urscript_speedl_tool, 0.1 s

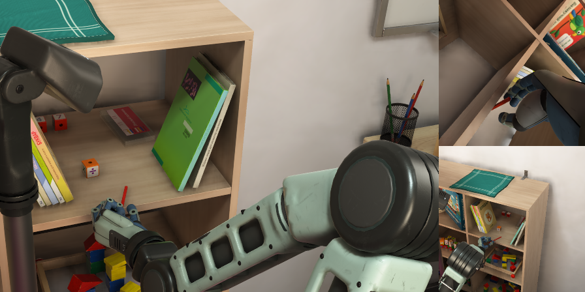R -117 727 984, 2 0 100, -100 0 2, 18, tips 13 24 104, 20 55 105, 5 54 105, -8 34 56, -18 33 50. Camera 1661, 3 52 86, 100 -7 0

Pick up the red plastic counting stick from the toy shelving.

speedl(in_tool([0.046, -0.001, 0.013, 0.00, 0.00, 0.00]), a=5)
rq_move(198)
set_thumb([0.000, 0.000, 0.000])
set_index([0.000, 0.000, 0.000])
set_middle([0.000, 0.000, 0.000])
set_ring([0.000, 0.000, 0.000])
set_little([0.000, 0.000, 0.000])
